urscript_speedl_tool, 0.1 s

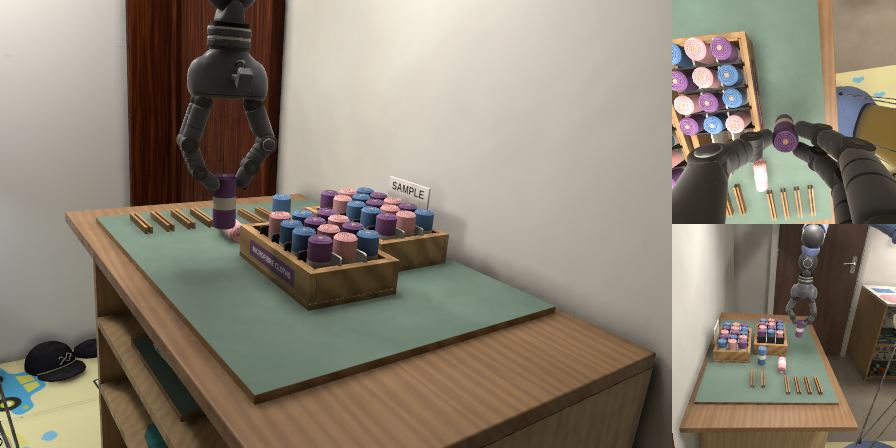R -148 175 816, 0 100 -1, -92 0 -39, 24, tips 0 -25 176, 15 22 178, -15 22 178. Base. Camera 339, 2 28 96, 100 -8 0

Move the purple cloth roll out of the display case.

speedl(in_tool([0.002, 0.008, 0.135, 0.00, 0.00, 0.00]), a=5)
rq_move(239)
set_thumb([0.000, -0.009, 0.002])
set_index([0.000, 0.000, 0.000])
set_middle([0.000, 0.000, 0.000])
set_base([0.000, 0.000, 0.00])
